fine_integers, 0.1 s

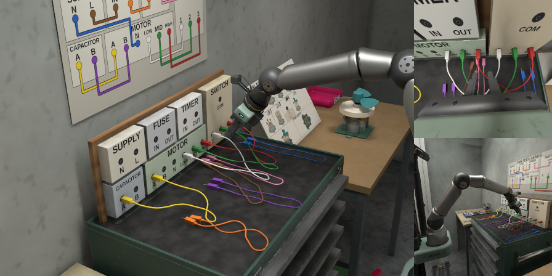R 700 -152 1077, 59 3 -81, 5 -100 1, 22. Camera -7 1069 1732, 49 -76 -43, -85 -53 -3
69978,-15175,107700,-29783,-837,-9662,2184

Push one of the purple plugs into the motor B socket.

67251,-10621,108065,-29669,-1180,-9456,2184
